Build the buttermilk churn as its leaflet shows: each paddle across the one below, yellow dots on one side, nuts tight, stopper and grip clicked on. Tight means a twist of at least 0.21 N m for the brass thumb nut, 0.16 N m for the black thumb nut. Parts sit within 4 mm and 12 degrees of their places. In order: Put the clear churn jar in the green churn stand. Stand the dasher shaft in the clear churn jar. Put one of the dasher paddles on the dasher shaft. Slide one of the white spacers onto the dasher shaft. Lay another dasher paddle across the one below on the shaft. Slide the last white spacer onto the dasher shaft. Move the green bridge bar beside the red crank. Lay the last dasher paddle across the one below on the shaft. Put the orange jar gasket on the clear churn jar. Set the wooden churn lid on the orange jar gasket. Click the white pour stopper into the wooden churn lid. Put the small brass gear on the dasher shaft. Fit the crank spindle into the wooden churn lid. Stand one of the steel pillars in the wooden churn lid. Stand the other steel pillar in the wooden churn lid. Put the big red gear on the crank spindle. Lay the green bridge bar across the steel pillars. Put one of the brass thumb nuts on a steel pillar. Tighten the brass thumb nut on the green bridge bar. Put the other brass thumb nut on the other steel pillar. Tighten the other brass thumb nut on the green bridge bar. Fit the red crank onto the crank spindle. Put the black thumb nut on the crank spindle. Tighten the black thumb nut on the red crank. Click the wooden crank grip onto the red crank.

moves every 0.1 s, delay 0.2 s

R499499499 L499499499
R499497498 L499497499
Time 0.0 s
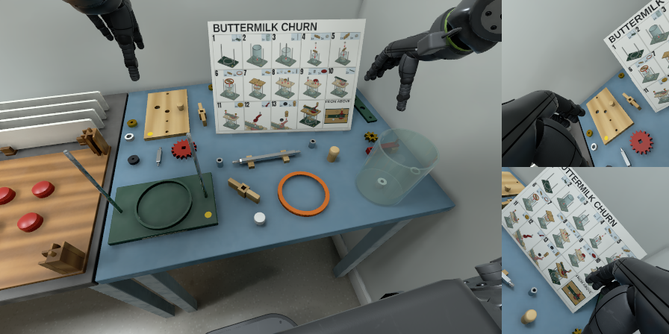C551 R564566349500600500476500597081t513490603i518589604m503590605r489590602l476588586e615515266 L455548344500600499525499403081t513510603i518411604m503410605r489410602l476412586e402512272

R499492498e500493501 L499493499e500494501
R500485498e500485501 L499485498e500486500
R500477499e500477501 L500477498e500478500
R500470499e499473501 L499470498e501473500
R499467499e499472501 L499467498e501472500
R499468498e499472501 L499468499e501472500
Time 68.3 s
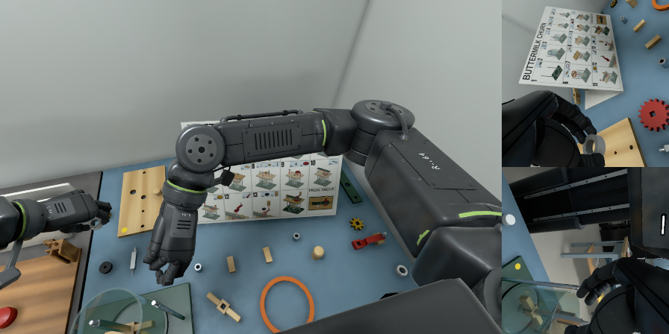C551 R464602283441580487525503403032t513517605i520561605m506561605r492534555l482533550e554571324 L422612304486596525414501450019t513478604i520447605m505446605r491464547l482465543e372551221

L516477492500521500500
hold
L504496498500504499500
Lt500493498i500503499m500504498
L501499499
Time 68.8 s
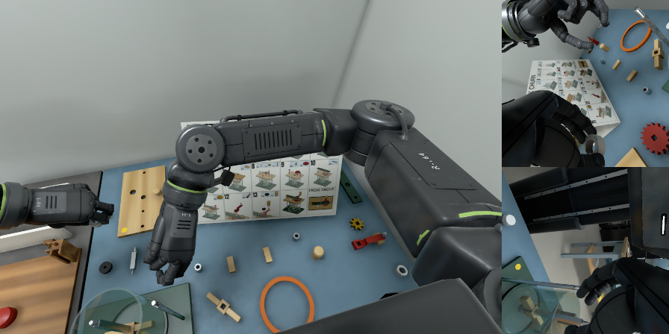C551 R464602283441580487525503403032t513517605i520561605m506561605r492534555l482533550e554571324 L428604301494596528403501476019t513478604i520447605m505446605r491464547l482465543e372550222

Lt500492498
Lm500503499r500500501 B496500500
B486500500
R502499498 B471500500
B456500500
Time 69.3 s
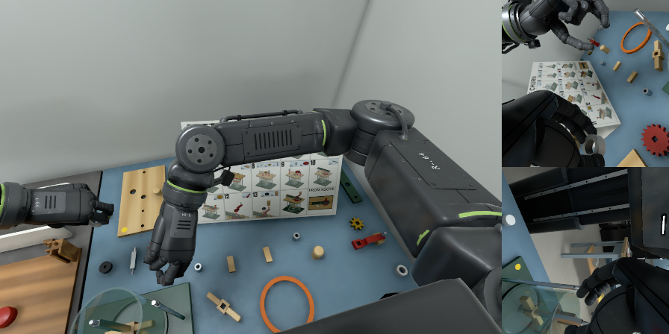C552 R465602282441580487525502403032t513517605i520561605m506561605r492534555l482533550e554571323 L428604301494596528403502476019t513478604i520447605m505446605r491464548l482465543e372550220

B445500500
B440500500
B440500500
B445500500
B455500500
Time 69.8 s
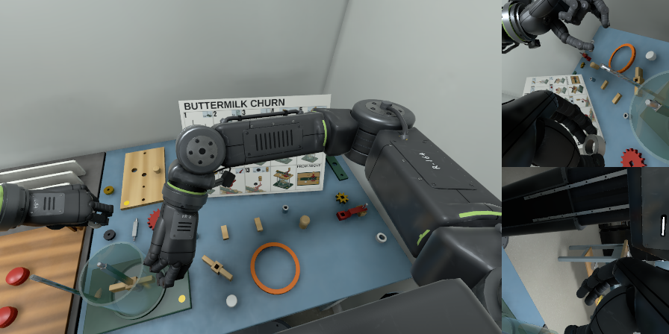C551 R465602283441580487525503403032t513517605i520561605m506561605r492534555l482533550e554571326 L427603301494596529403502476019t513478604i520447605m505446605r491464548l482465543e371550223

B468500500
B484500500
hold
hold
hold
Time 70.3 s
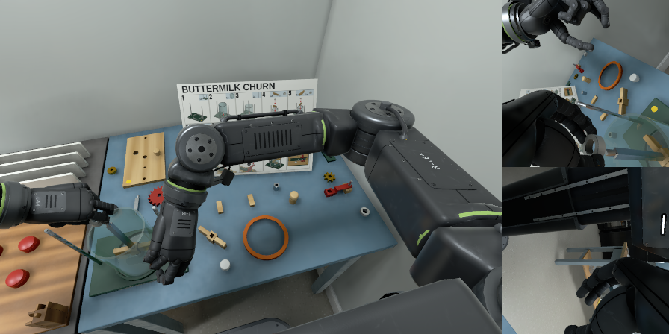C551 R464602284441580488525503403032t513517605i520561605m506561605r492534555l482533550e553571327 L427603302494596529403502476019t513478604i520447605m505446605r491464548l482465543e371550224

hold
hold
hold
hold
hold
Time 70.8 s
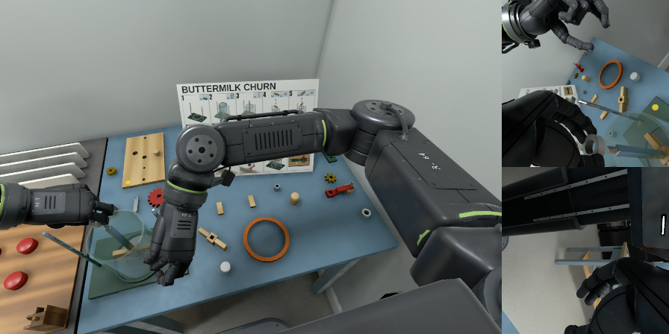C551 R465602283441580487525503403032t513517605i520561605m506561605r492534555l482533550e554571325 L427603301494596529403502476019t513478604i520447605m505446605r491464548l482465543e371550222

hold
hold
hold
L501493499500511500500
L500488500500522501500
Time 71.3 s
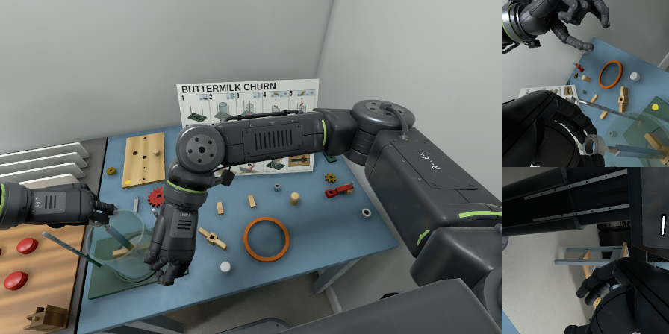C551 R465602283441580487525503403032t513517605i520561605m506561605r492534555l482533550e554571324 L428603301494596528403502476019t513478604i520447605m505446605r491464548l482465543e372550222

L500483500500531501500
L501482500500533500500t501491498i499504499m500505498
L501488500500530500500t502490498r500500499
L501496500500525500500t502489497i499505499m500506498
L501510500499516500500
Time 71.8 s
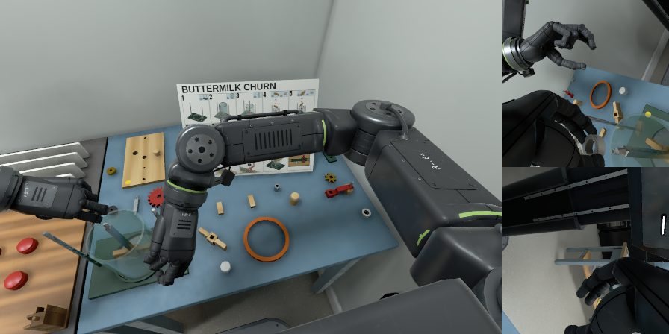C551 R465602283441580487525503403032t513517605i520561605m506561605r492534555l482533550e554571324 L428598301505596529401501513019t513478604i520447605m505446605r491464548l482465543e372548228

L501519499t500489497
L501518499t500493498i499504499m500504498
hold
hold
Li500504499
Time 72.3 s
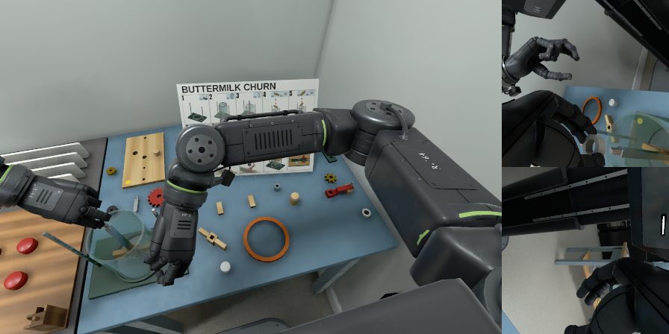C551 R465602283441580487525503403032t513517605i520561605m506561605r492534555l482533550e554571324 L428603302509596527404502527019t514478604i520447606m505447605r491464547l482465543e372548233

hold
hold
L502500501497500501500
L502502502495500501500
L502504502494500501500e502494513
